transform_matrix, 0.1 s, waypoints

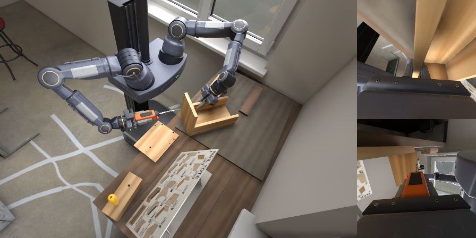R 244 -279 87, 56 83 0, -83 56 0, 42. L 406 -38 79, -32 -47 -82, 83 -56 0, 16. Base. Camera 653 -681 970, -26 47 -84, 79 60 9
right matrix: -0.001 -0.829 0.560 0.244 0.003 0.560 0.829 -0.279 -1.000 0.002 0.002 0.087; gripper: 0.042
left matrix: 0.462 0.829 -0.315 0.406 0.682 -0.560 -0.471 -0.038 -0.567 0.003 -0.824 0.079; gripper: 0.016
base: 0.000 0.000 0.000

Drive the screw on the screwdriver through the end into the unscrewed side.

right matrix: -0.002 -0.829 0.559 0.241 -0.002 0.559 0.829 -0.282 -1.000 0.000 -0.003 0.088; gripper: 0.032
left matrix: 0.463 0.830 -0.310 0.406 0.682 -0.557 -0.473 -0.039 -0.565 0.008 -0.825 0.079; gripper: 0.001
